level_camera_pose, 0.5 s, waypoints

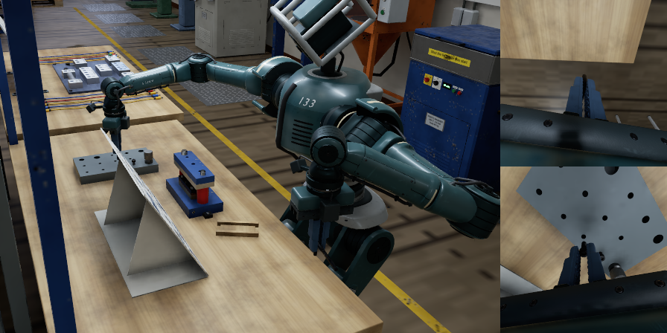R -415 711 1579, 0 100 0, 7 0 100, 12. L 153 570 847, 0 100 1, 96 0 28, 5. Base. Camera 809, 2 43 90, 100 -4 0
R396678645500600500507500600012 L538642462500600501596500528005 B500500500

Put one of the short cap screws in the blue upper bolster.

R396678645500600500507500600000 L538642462500600501596500528000 B497492500
